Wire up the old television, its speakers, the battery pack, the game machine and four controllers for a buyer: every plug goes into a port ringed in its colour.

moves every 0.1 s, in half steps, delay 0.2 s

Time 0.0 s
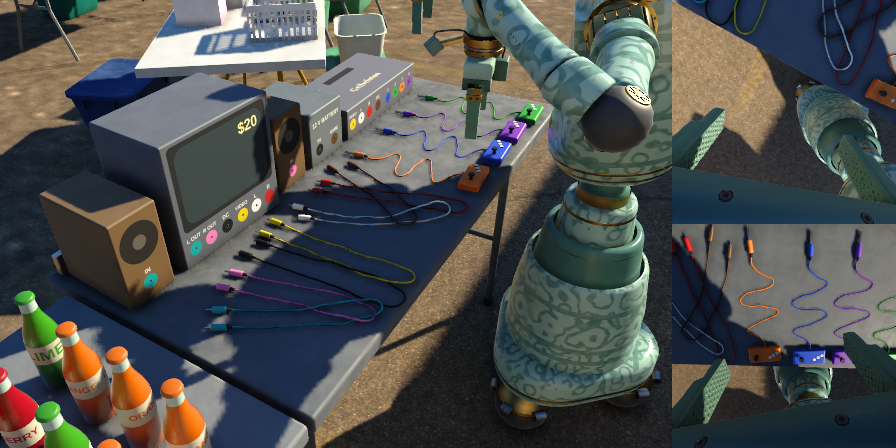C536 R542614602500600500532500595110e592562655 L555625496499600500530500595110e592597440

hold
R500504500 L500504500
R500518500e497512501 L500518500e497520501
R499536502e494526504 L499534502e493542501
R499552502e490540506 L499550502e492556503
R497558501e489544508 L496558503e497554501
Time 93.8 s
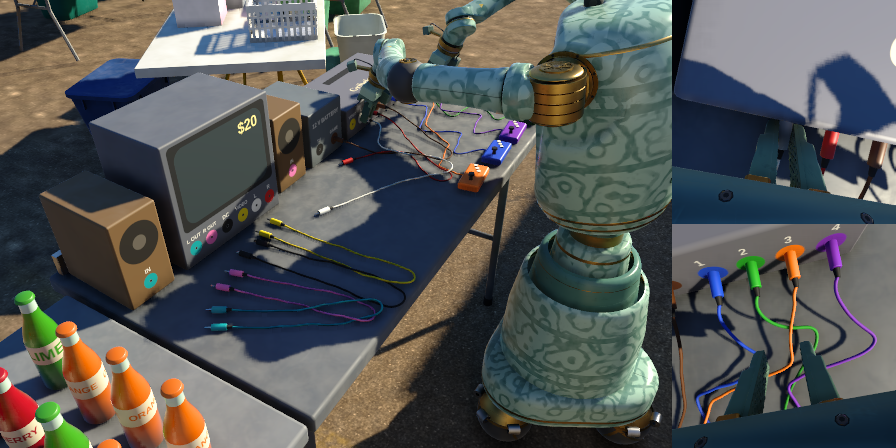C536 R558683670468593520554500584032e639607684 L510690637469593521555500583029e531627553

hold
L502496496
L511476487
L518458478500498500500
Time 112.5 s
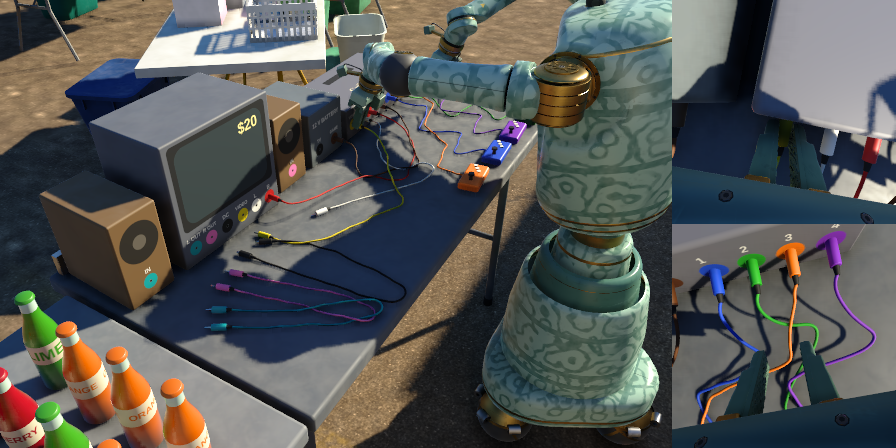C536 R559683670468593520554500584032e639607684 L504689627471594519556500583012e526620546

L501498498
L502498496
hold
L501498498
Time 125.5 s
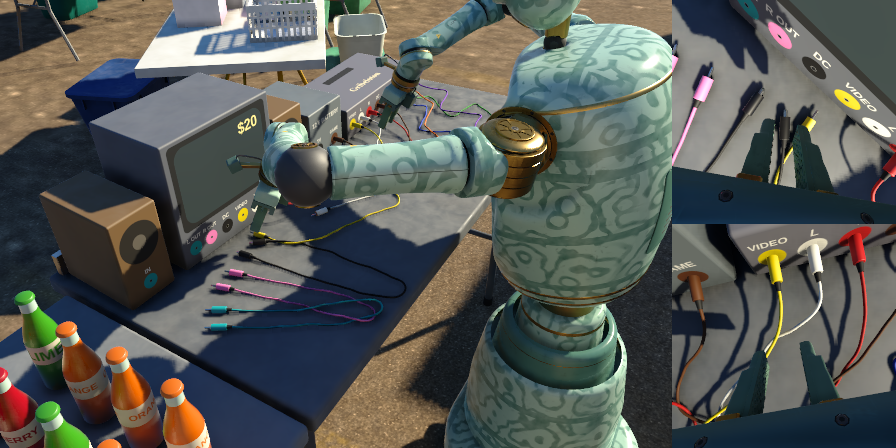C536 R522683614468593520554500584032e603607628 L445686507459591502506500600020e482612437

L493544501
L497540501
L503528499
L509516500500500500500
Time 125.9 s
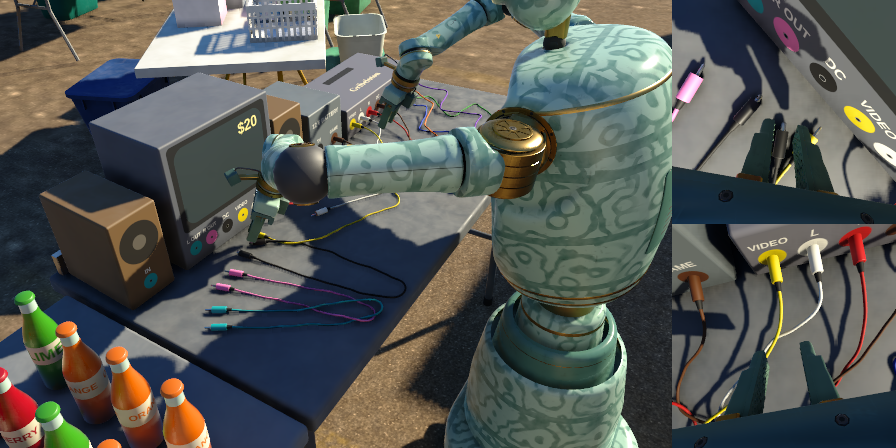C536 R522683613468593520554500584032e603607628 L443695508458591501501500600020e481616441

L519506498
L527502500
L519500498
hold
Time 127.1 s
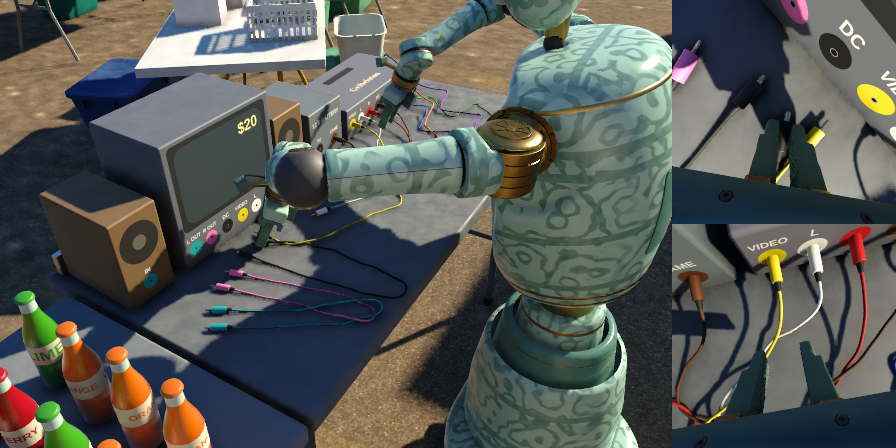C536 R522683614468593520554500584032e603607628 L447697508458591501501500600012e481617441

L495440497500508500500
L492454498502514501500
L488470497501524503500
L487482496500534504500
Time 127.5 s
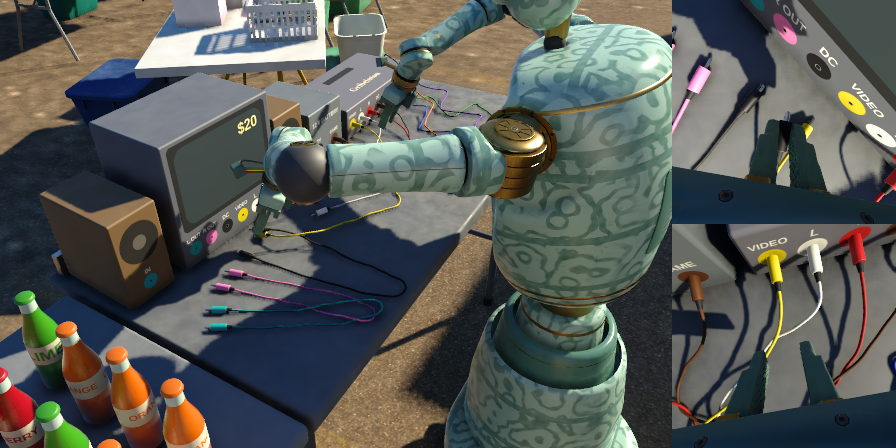C536 R522683614468593520554500584032e603607628 L446687507457590503507499600012e482613437

L486490497502538505500
L486494497502540505500e509502469
L486498497503538504500
L487500498503538504500
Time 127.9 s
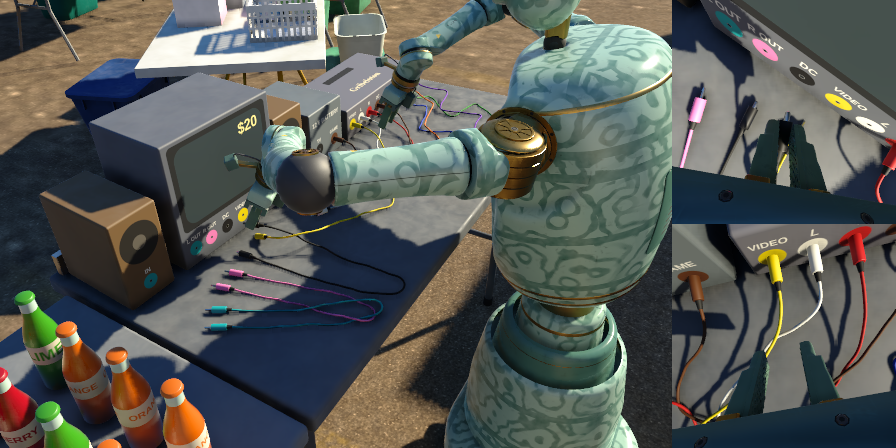C536 R522683614468593520554500584032e603607628 L444684507457589515532500595012e483613431

L487506498504538506500
L485508499504536506500
L481516502501524503500
L480524504
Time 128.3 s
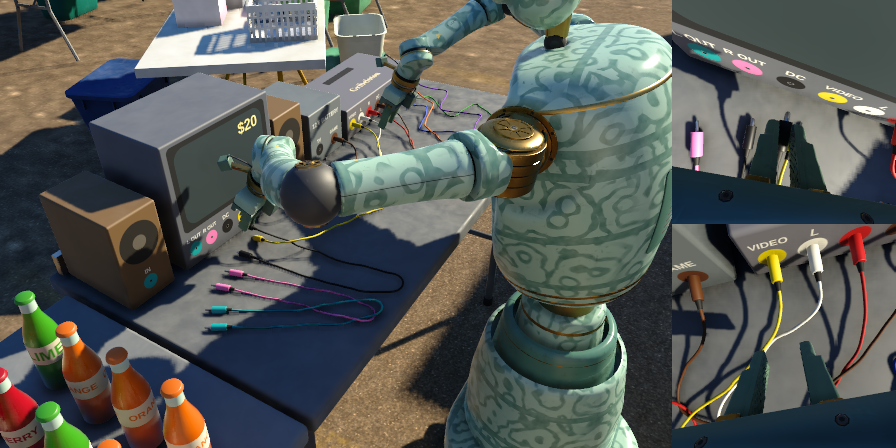C536 R522683614468593520554500584032e603607628 L441685507461588527556499583012e485615425

L487518505
L495508502
hold
hold
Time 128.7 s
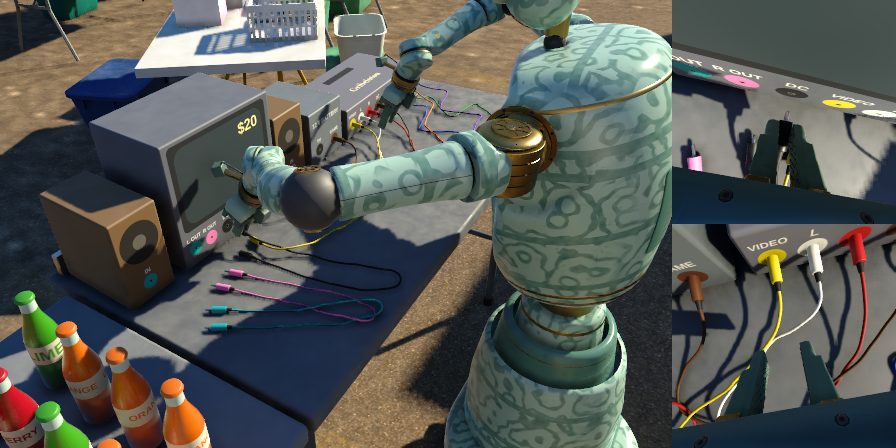C536 R522683614468593520554500584032e603606628 L438689508462588528560500580012e484617427

hold
hold
hold
hold
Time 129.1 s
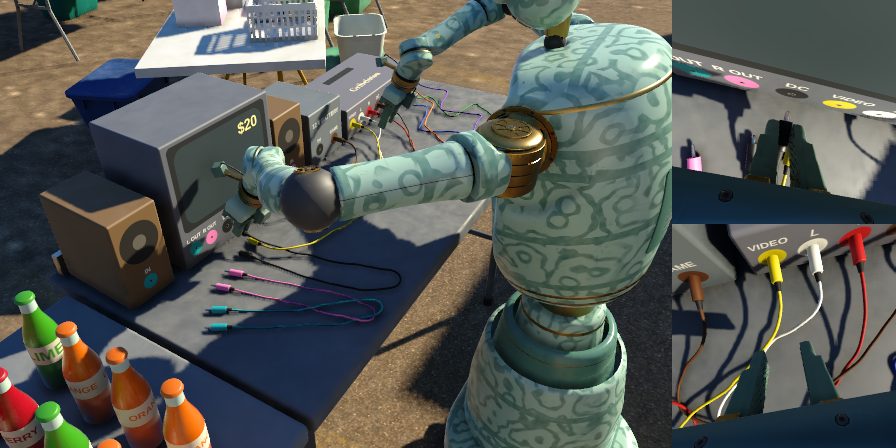C536 R522683614468593520554500584032e603606628 L438689508462588528559500580012e484617427

hold
hold
hold
hold
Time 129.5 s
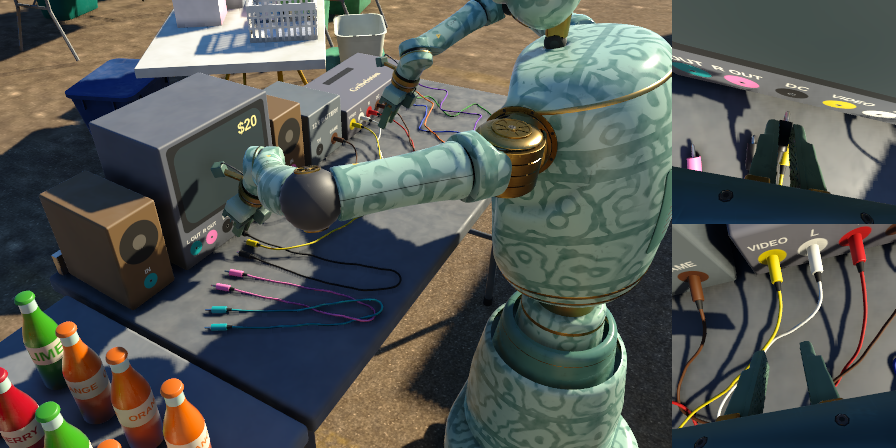C536 R522683614468593520554500584032e603606628 L438689508462588528559500580012e484617427

hold
hold
hold
hold
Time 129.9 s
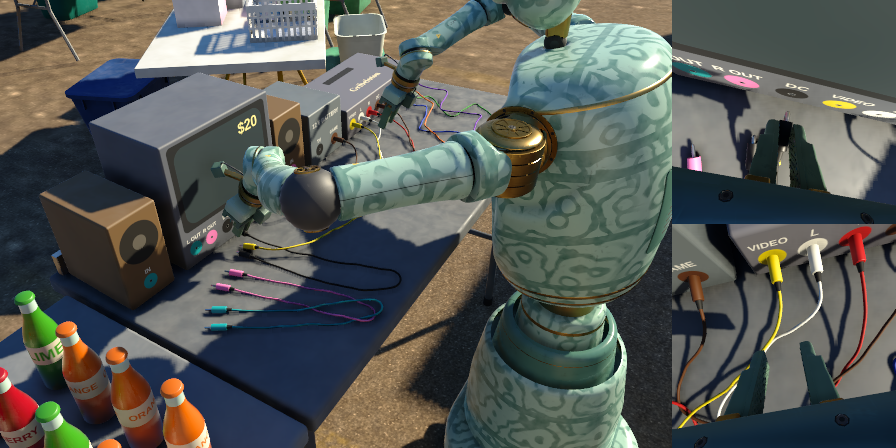C536 R522683614468593520554500584032e603606628 L438689508462588528559500580012e484617427

hold
hold
hold
hold
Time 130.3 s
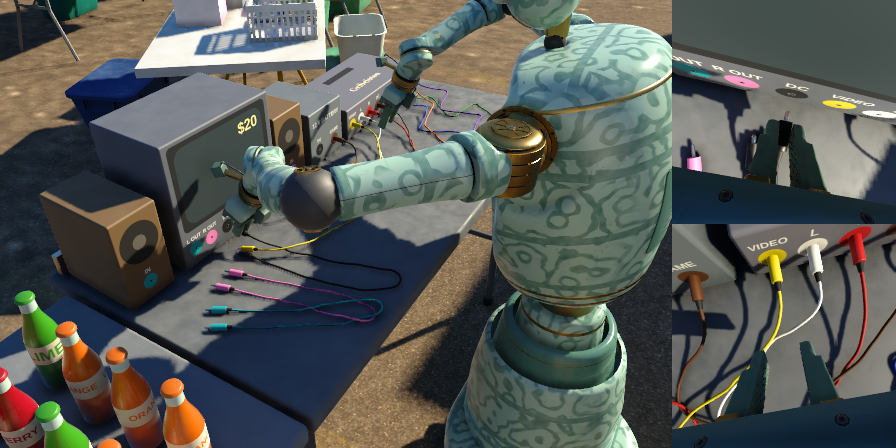C536 R522683614468593520554500584032e603606628 L438689508462588528559500580012e484617427

L493498505
L483496512501500503500
L479496516
L476498517
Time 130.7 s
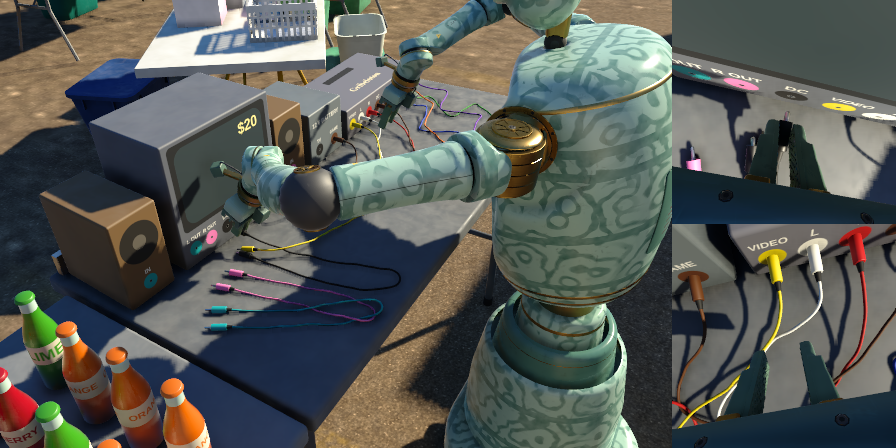C536 R522683614468593520554500584032e603606628 L436689509462588529559500580012e484617429

L476498517
L476496517
L482494514
L487494509
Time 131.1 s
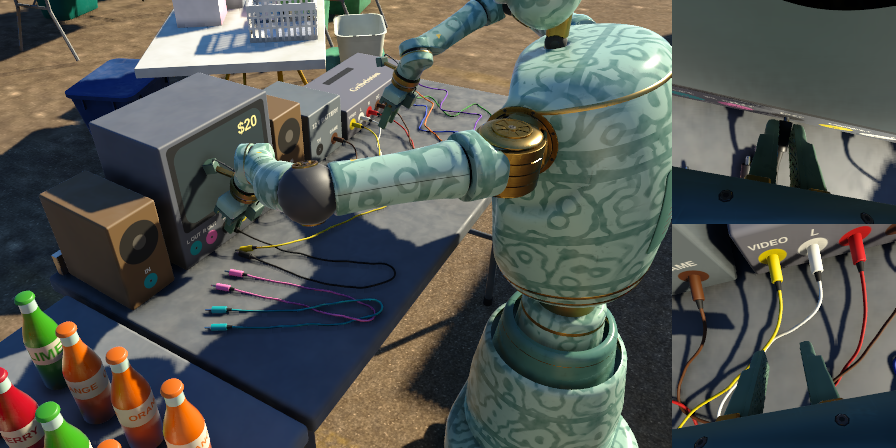C536 R522683613468593520554500584032e602606628 L432689512463589528559500580012e483618433

hold
hold
L496496503
L504498497
L504498497
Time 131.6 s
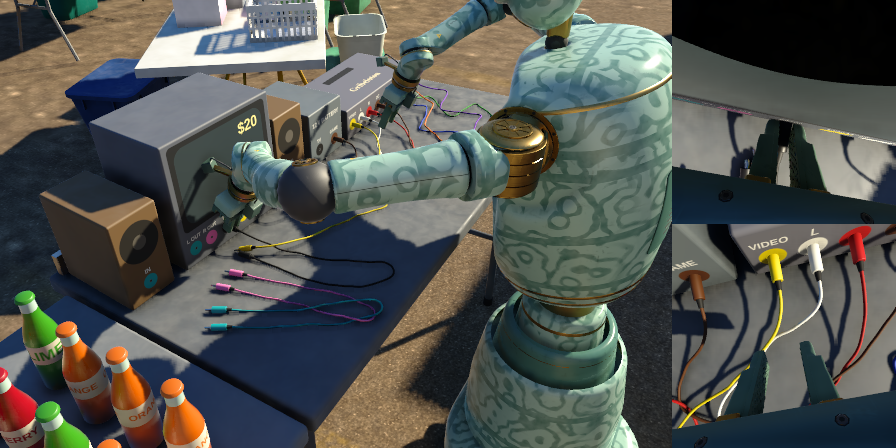C536 R522683613468593520554500584032e603606628 L432689512462588528559500580012e483618434

hold
hold
L503498499500500500520
hold
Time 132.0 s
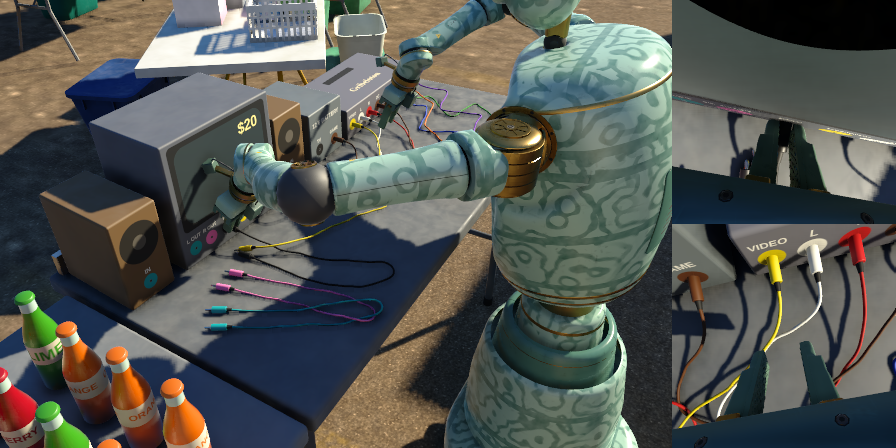C536 R522683614468593520554500584032e603606628 L432689512461588529559500580012e483618433

hold
hold
L509488495
L522468491
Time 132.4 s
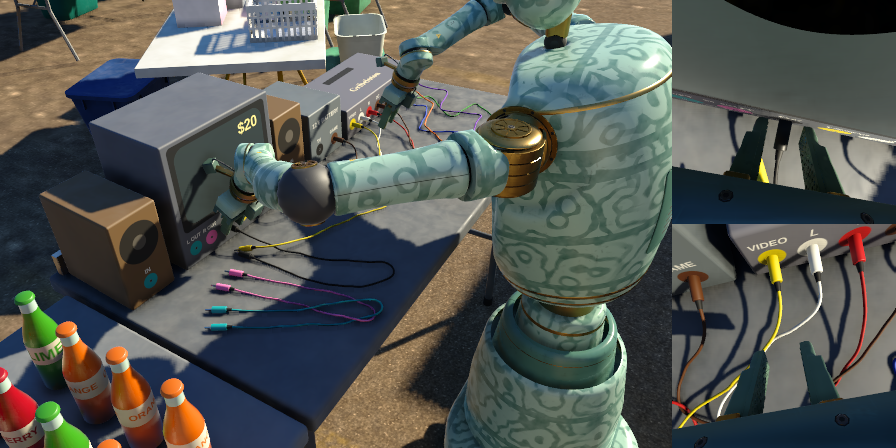C536 R522683614468593520554500584032e603606628 L433689511461588529559500580032e483618432

L542462492497496496500e505472480
L566474497495488488500e502470496
L574490503490484484500
L565498508491486487500
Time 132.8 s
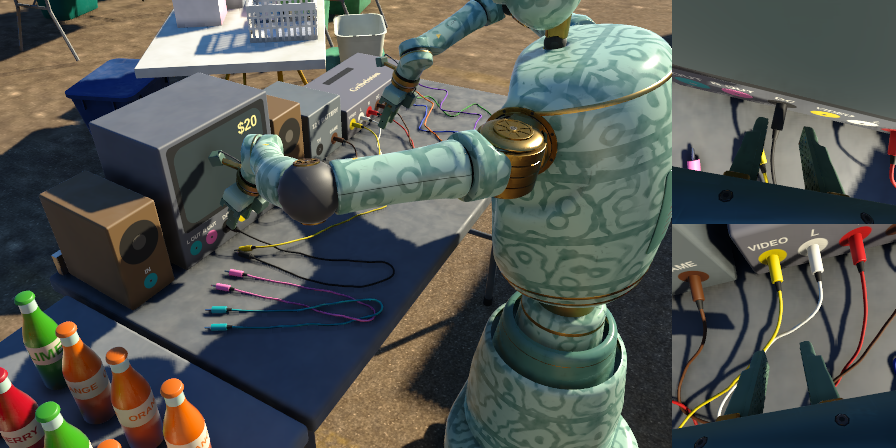C536 R522683614468593520554500584032e603607628 L442683510463590524555500584032e484614429

L544504506494490490500
L521504503
hold
hold
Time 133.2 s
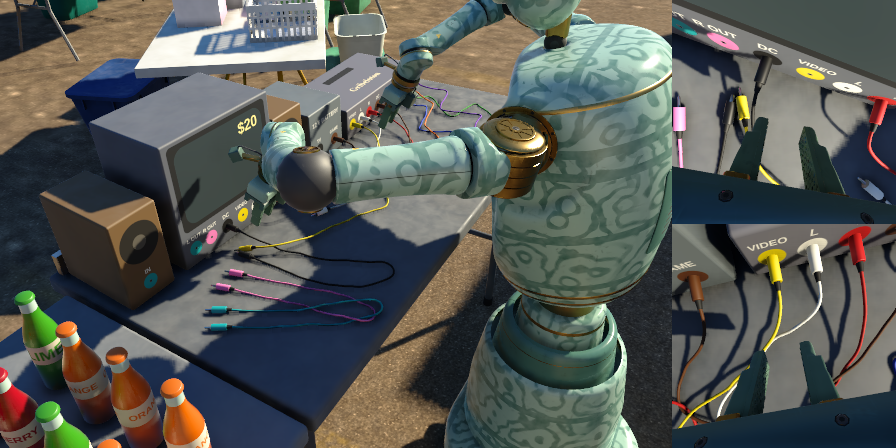C536 R522683614468593520554500584032e603607628 L450684511467592519550500587032e483612432

L501498498
L507498499500492500500
L520498501500478500500
L530500502498468499500
L535500502498464499500
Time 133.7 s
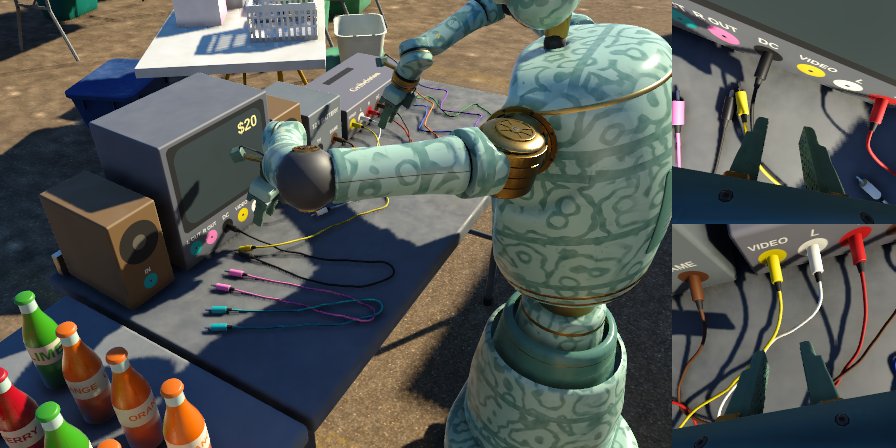C536 R522683614468593520554500584032e603607628 L452684511465592516541500591032e483611433

L533498501498464499500
L533500501499464497500
L533500501501462498500
L533500501500462500500
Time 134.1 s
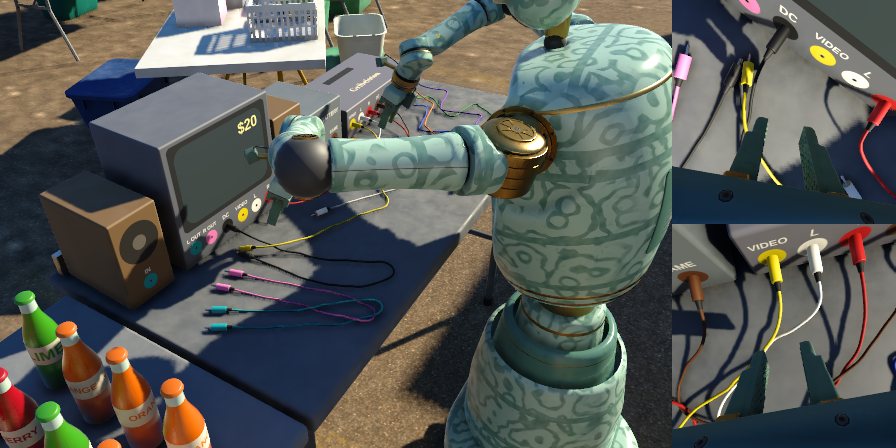C536 R522683614468593520554500584032e603607628 L459684511463593506516500599032e482609438

L533498501498464499500
L535498502498464499500
L535498502498462499500
L535500502498462499500
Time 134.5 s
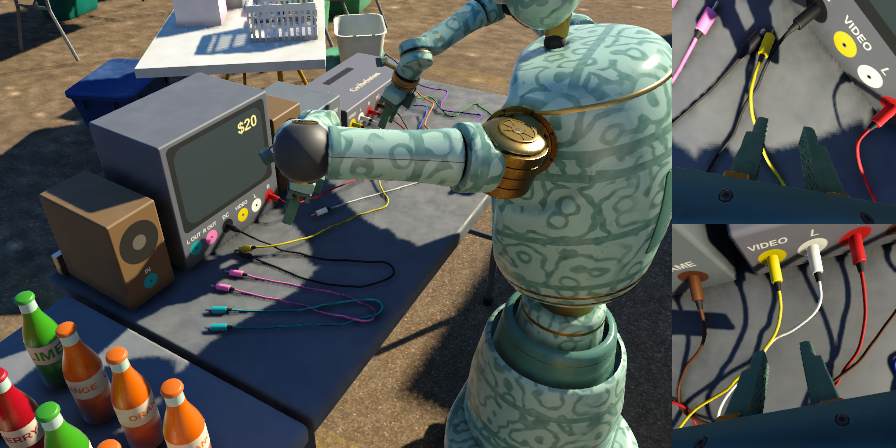C536 R522683614468593520554500584032e603607628 L465684511462593497493500600032e482606445

L535500502499464497500
L535500502501464498500
L535498502500464500500
L535498502498464499500
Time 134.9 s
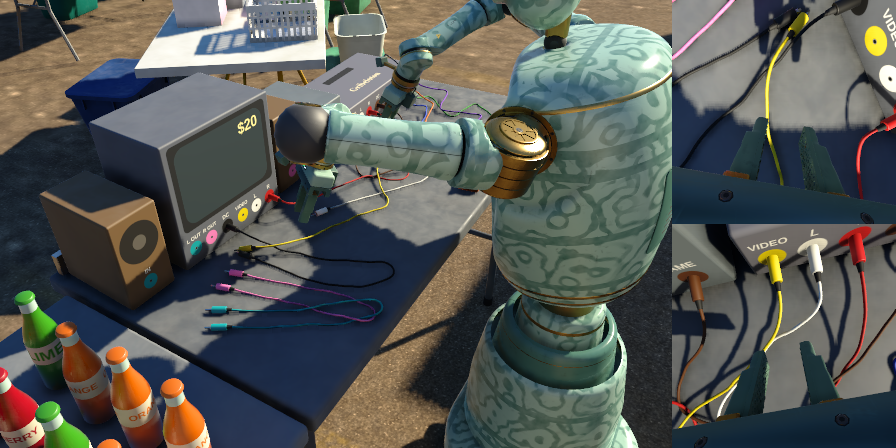C536 R522683614468593520554500584032e603607628 L472684512465593487464499593032e482602452

L527498500498474499500
L513498500500486500500
hold
hold
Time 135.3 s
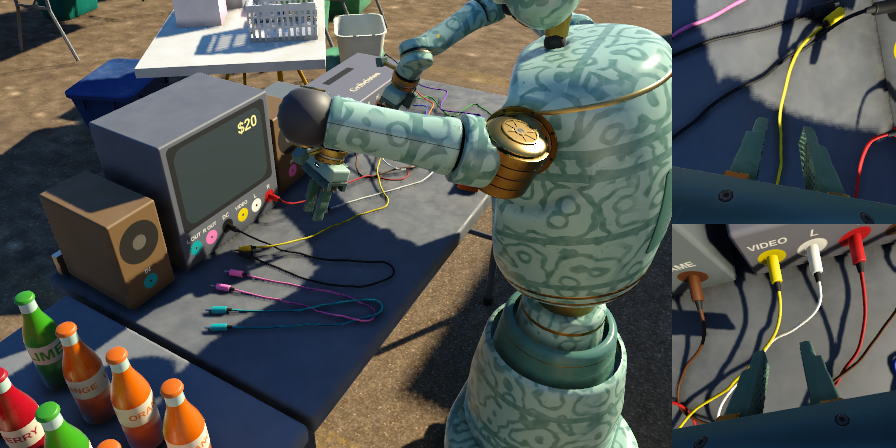C536 R522683614468593520554500584032e603607628 L477683512467593481450500586032e483600458

hold
L495522496500506500490
L489542490500512500500
L484552488
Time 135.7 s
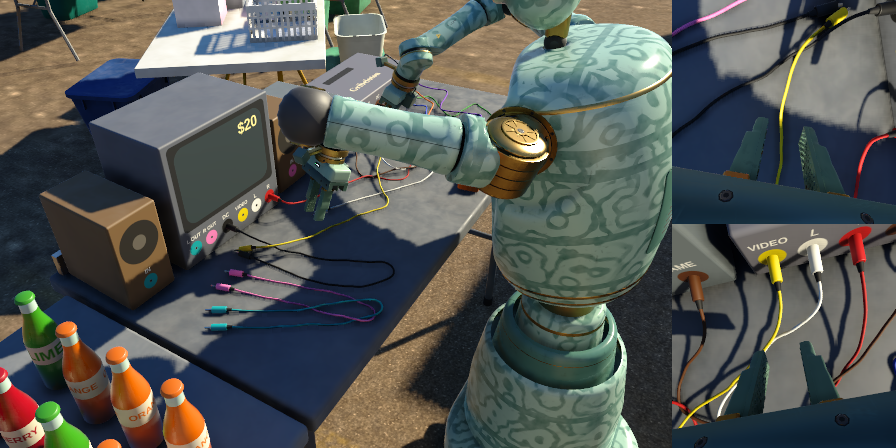C536 R522683614468593520554500584032e603607628 L476686511467593482452500588022e483601458

L486550488
L488546492
L492538494
L494522495
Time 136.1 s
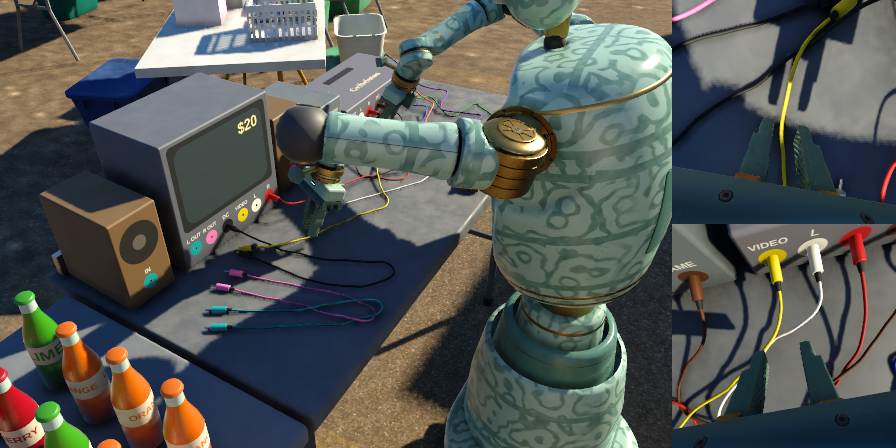C536 R522683614468593520554500584032e603607628 L473696510467593483454500589022e481608457

L499508497
hold
L498504499500500500478
hold
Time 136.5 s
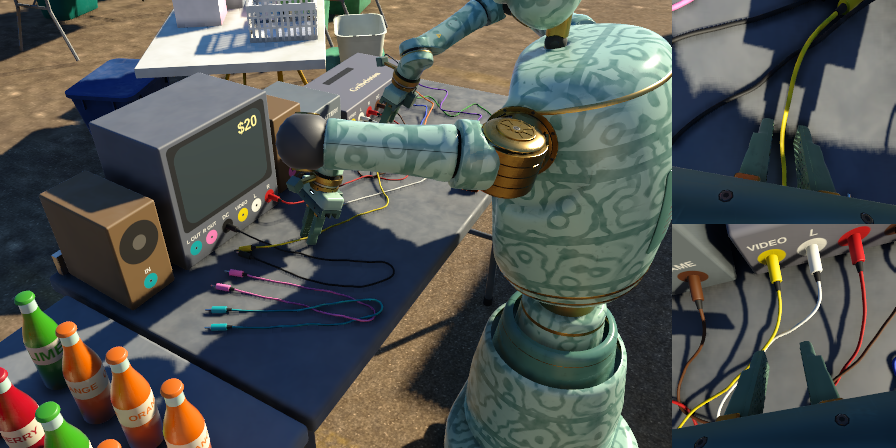C536 R522683614468593520554500584032e603607628 L473698509467593483454500589022e481610457

hold
hold
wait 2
L511492505
L521482512
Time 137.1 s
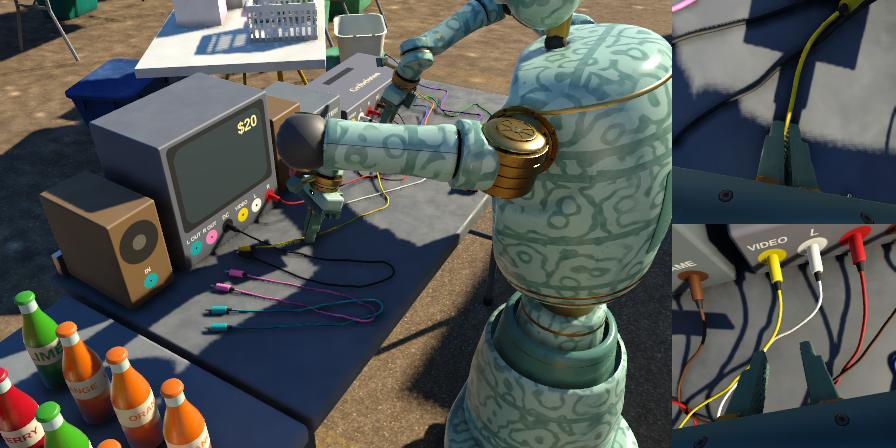C536 R522683613468593520554500584032e603607628 L473698509467593483454500589003e481610456

L533474519
L541474520
L546474525498504499500e509468540
L550474534499508497500e519442556
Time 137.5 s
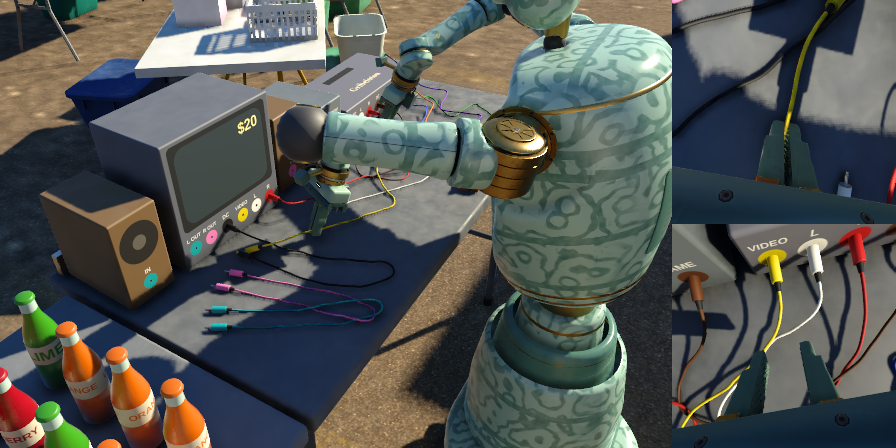C536 R522683614468593520554500584032e603607628 L479694512466593483454500589003e482607460

L562482546501514498500e534428581
L572492553500518500500e545434598
L567508546500516500500e546454592
L549522535500512500500e544474579
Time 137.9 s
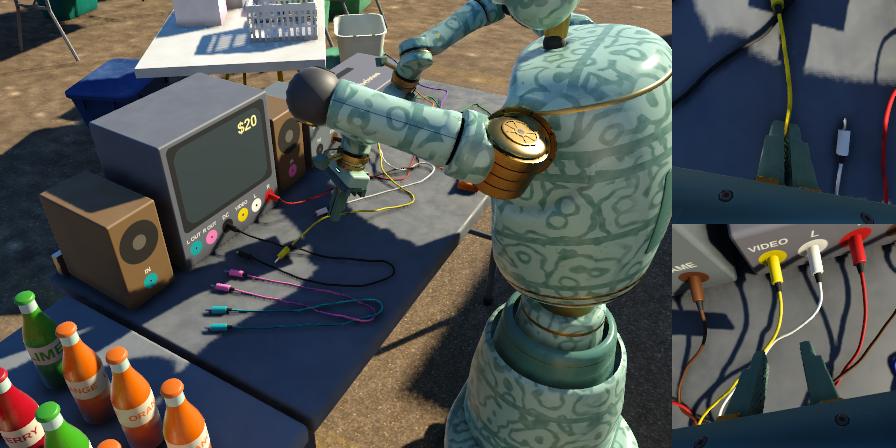C536 R522683614468593520554500584032e603607628 L493691522465593486464500593003e488594476

L528530520e534488559
L513534509501504498529e523498540
L504522502e514498522
Le505498507
